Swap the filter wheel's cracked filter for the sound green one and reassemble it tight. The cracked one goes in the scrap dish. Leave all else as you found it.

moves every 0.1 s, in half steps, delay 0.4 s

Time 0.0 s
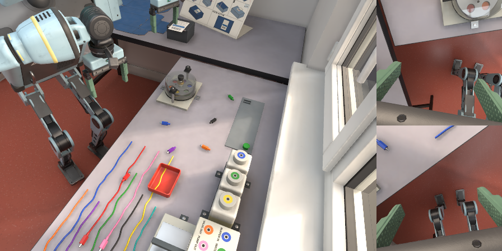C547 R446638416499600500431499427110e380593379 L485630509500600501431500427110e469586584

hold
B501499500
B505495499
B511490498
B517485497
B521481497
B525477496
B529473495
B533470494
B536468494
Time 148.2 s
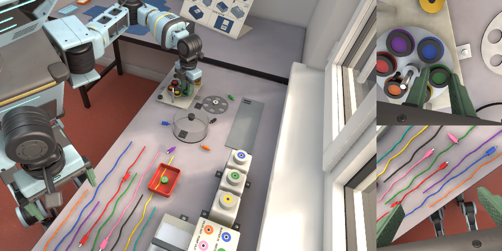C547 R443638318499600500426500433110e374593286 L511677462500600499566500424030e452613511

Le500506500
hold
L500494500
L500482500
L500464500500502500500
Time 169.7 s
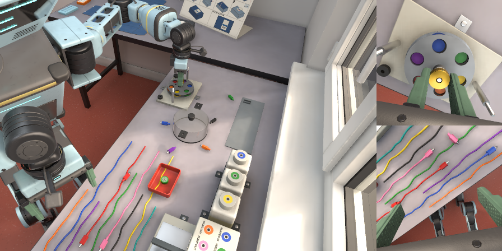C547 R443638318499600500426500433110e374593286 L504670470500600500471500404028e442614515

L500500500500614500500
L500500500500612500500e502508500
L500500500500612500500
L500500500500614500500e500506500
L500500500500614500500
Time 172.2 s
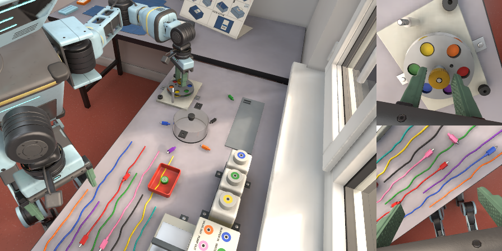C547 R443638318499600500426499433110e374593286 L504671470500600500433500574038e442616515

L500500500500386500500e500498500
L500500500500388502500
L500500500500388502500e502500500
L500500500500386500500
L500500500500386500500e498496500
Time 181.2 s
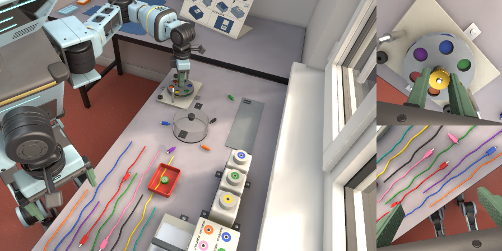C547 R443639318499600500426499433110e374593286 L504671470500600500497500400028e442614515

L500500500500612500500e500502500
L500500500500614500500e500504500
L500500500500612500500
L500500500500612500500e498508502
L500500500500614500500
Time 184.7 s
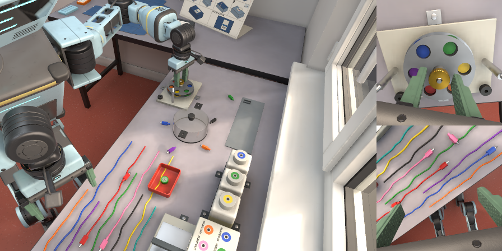C547 R443638318499600500426499433110e374593286 L504671470500600500453500412038e442614515

L500500500498386500500
L500500500500386500500e500498500
L500500500500388500500
L500500500500388500500e500496500
L500500500500386500500
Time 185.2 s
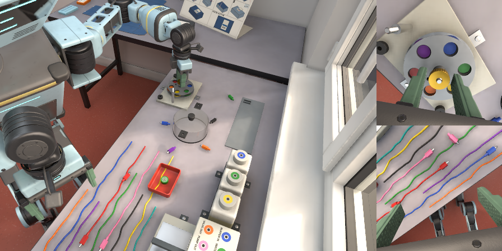C547 R443639318499600500426499433110e374593286 L504671470500600500554500416038e442613514

L500500500500386500500e500496500
L500500500500388500500
L500500500500390500462e500498500
L500500500500454500500
L500500500500546500500
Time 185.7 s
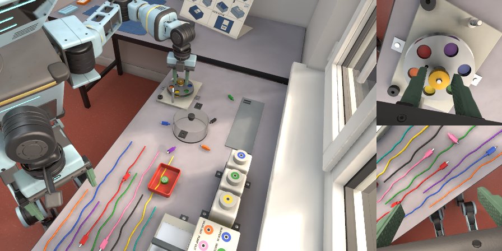C547 R443638318499600500426499433110e374593286 L504671470500600500600500506038e442611514

L500500500500598500500e500506500
L500500500500610500500
L500500500500612500500e498510502
L500500500500612500500
L500500500500612500500e502508500
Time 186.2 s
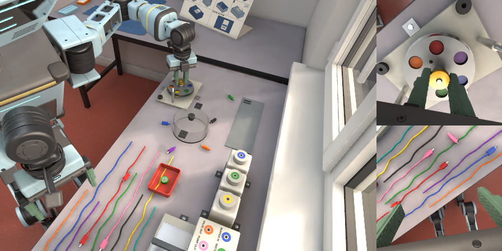C547 R443639318499600500426499433110e374593286 L504671470500600500599500514027e442611514

L500500500500610500500
L500500500500610500500e500504500
L500500500500610500500
L500500500500610500500e500506500
L500500500500612500500
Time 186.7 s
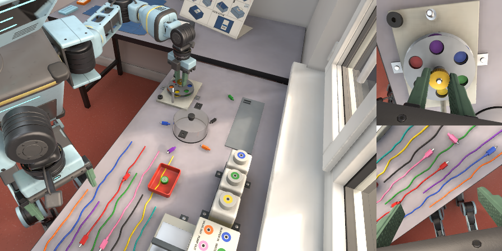C547 R443638318499600500426499433110e374593286 L504671470500600500561500421027e442613514

L500500500500612500500e502510500
L500500500500612500500
L500500500500612500500e500504500
L500500500500612500500
L500500500500612500500e502508500
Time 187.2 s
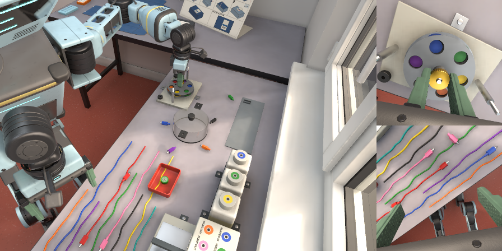C547 R443638318499600500426500433110e374593286 L504671470500600500463500407027e442614515

L500500500500612500500
L500500500500614500500e500502500
L500500502500612500500
L500500502500612500500e500504500
L500500502500614498500e500510500
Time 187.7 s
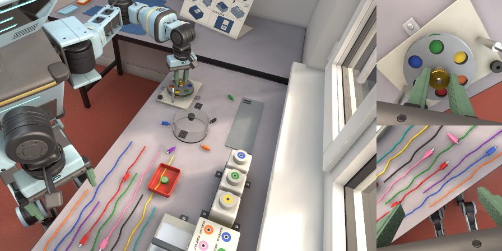C547 R443638318499600500426500433110e374593286 L504671470500600500401500486027e442615515

L500500500500616498500
L498500498500616500500e500504500
L498500500500614500500
L500500500500612500500e500502500
L500500500500582500500
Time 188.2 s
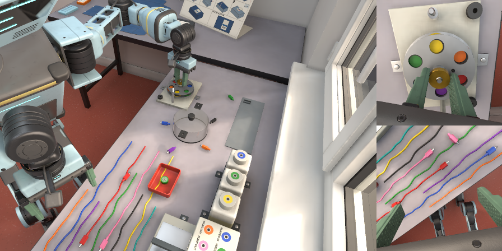C547 R443638318499600500426499433110e374593286 L505671470500600500438500578028e442616515

L500500500500536500500
hold
hold
L500500500500522500500
L500500500500542500500e498506502
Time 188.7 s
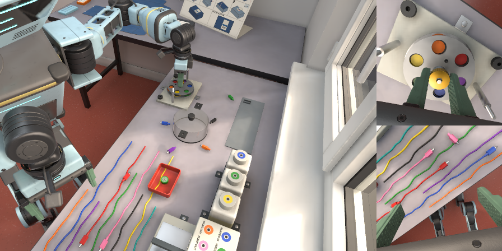C547 R443638318499600500426499433110e374593286 L504671470500600500511500599027e442616515

L500500500500532500500
hold
hold
hold
L500500500500504500512
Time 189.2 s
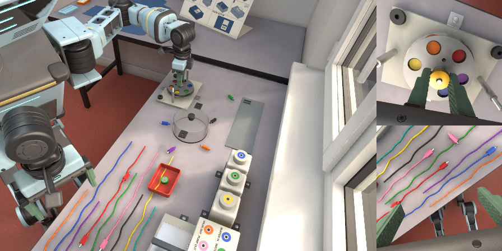C547 R443638318499600500426500433110e374593286 L504671470500600500530500595026e442617515

hold
hold
hold
L500498500
L500488500
L500478500
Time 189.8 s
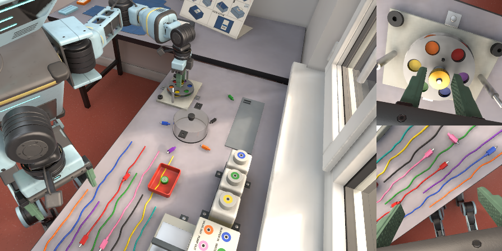C547 R443638318499600500426499433110e374593286 L504671470500600500532500595038e442617515

L500466496500494500500
L501456490500484500500
L506462470500458500500e526498493
L511474453500430500500e537490488
L513482443500412500500e545470482
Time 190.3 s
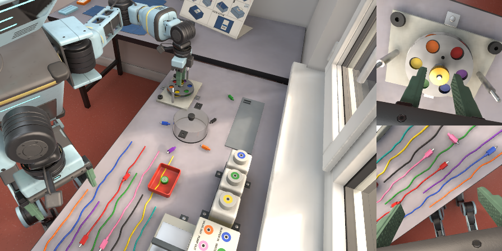C547 R443638318499600500426499433110e374593286 L504667469500600500530500595038e442616515

L511486441500406500500e543472482
L511490441500404500500e547488479
L511492441500402500500e549496477
L513494441500402500500e551500475
L513494441500404500500e551504473
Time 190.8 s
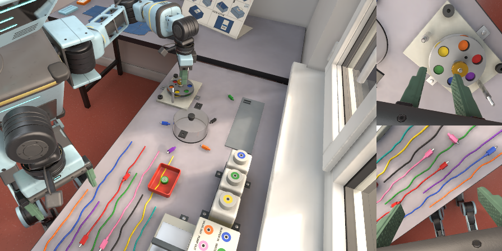C547 R443638318499600500426499433110e374593286 L507659457500600500467500594038e452611511

L513494439498402500500e552504467
L511496439498402500500e550510467
L511498441500404500500
L511498441500404500500
L513500441500404500500
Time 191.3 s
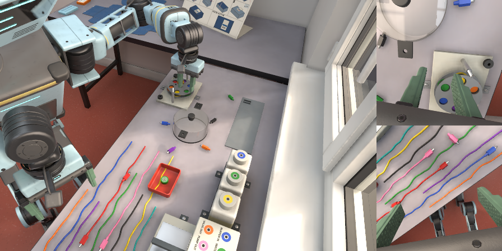C547 R443639318499600500426499433110e374593286 L510658441500600500405500531038e466611503

L513502439500402500500
L511506441498402500500
L511510445498406500500
L508516460500426500500
L505520476500448500500
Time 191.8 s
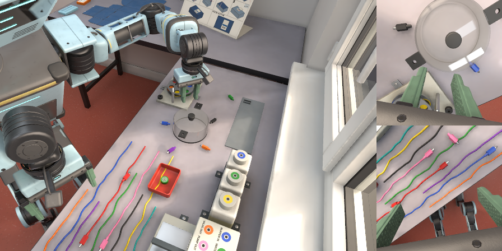C547 R443638318499600500426499433110e374593286 L513658424500600501417500444038e480615492

L502514492500472498500
hold
hold
hold
L500510498
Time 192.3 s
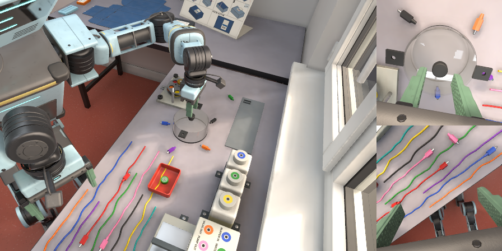C547 R443639318499600500426499433110e374593286 L515662415500600500464500407038e486618486

L500522498
L500526498
L500524500
L500518500
L500512500
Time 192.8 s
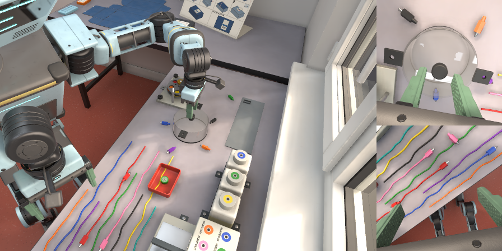C547 R443638318499600500426499433110e374593286 L515664415500600500464500407038e486618486

L500508500
hold
hold
L500500500500500500462
hold
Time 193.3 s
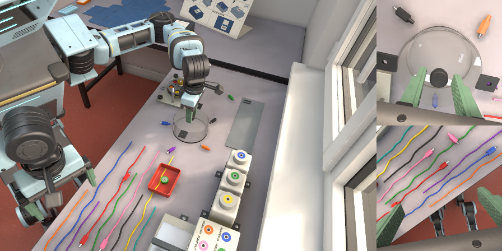C547 R443638318499600500426499433110e374593286 L515668415500600500464500407038e486618486

hold
hold
hold
hold
L500488500
L500472500
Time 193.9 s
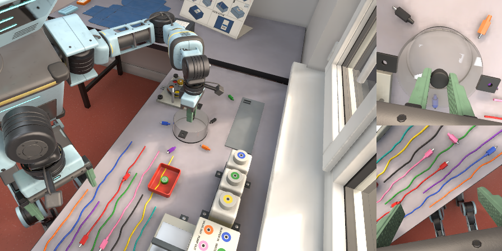C547 R443638318499600500426499433110e374593286 L515668415500600500464500407025e486618486

L500446500
L498426504
L495420520
L492426542
L488442569e464484542
L483458587500500502500e443488561
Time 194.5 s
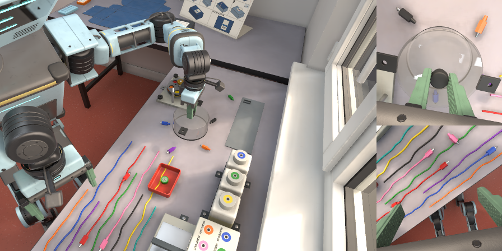C547 R443638318499600500426499433110e374593286 L515660415501600500464500407025e486617485

L479470595
L479476597e419470565
L481480599500500500500e407454561
L479480599e401442552
L479484599e396438542
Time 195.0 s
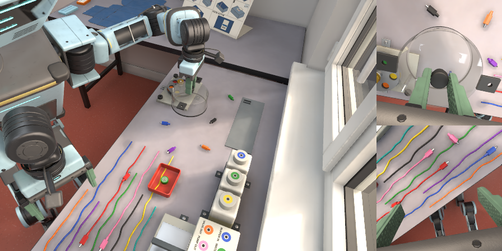C547 R443639318499600500426500433110e374593286 L512644432500600500464500407025e474613497

L481492597e406456531
L484518581e429488524
L489546561e449506519
L496568530e471512512
L498576508e490514505
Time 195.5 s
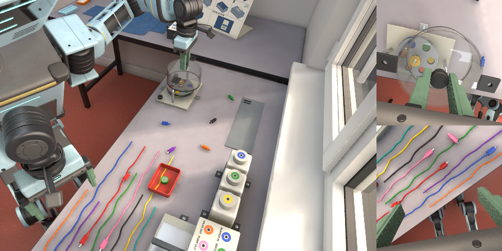C547 R443638318499600500426500433110e374593286 L506639459500600500464500407025e448600510

L500562498
L500540498
L500520500
L500510500
hold
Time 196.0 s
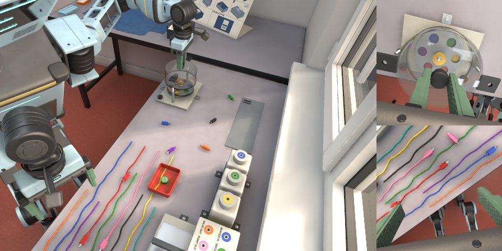C547 R443639318499600500426499433110e374593286 L504654470500600500464500407025e441602513

hold
hold
L500506500
L500514502
L500518502
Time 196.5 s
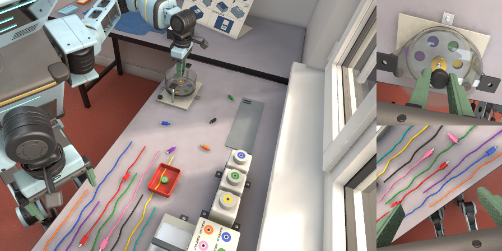C547 R443638318499600500426499433110e374593286 L504659469500600500464500407025e441603513

L500518500
L500516498
L500514500
L500510500
L500508500
hold
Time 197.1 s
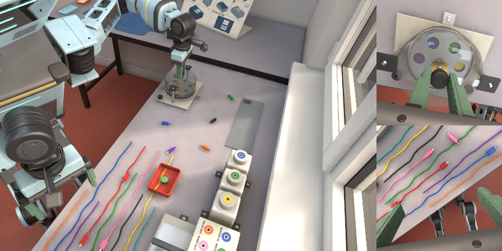C547 R443638318499600500426499433110e374593286 L504663470500600500464500407025e441603513

hold
L500502500498500500513
hold
hold
hold
